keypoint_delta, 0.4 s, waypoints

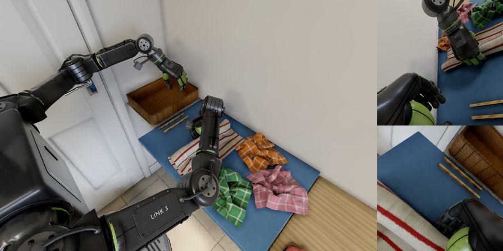R 18 639 529, 17 97 -19, -65 25 71, 39, tips 16 9 125, 21 64 125, 4 62 126, -12 60 122, -28 58 110. L -82 488 713, 6 99 16, -92 -1 40, 31, tips 15 -24 124, 21 -69 125, 4 -69 126, -12 -70 122, -27 -71 109. Base. Camera 669, -3 72 69, 100 4 0

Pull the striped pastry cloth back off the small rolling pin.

R502494497485508518505497497t501530495i500487496m500490496r501495498l501499500 L500500500496500502504500498t500500500i500500500m500500500r500500499l499500501 B500500500
